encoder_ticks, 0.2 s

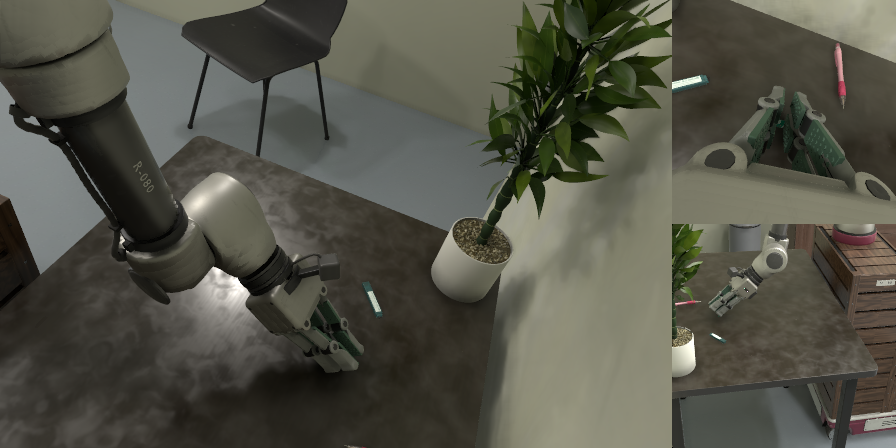R joints -36 50 114 -132 36 164, 852 279 787, 74 0 -67, 0 -100 0, 11. Camera 863 -62 1353, -12 70 -70, 92 35 18
1634,2620,3347,543,2463,3919,11

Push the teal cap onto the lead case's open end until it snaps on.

1634,2617,3347,545,2461,3916,10
